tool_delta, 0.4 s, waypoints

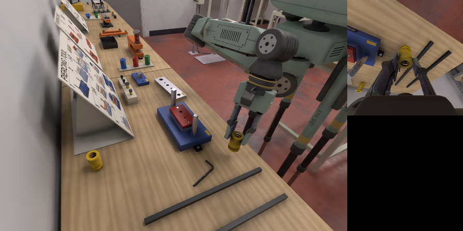R 194 378 373, -18 96 -22, 77 0 -64, 34. Base. Camera 477, 2 64 77, 100 -3 0

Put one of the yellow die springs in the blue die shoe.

R449371425512500538488 B500500500
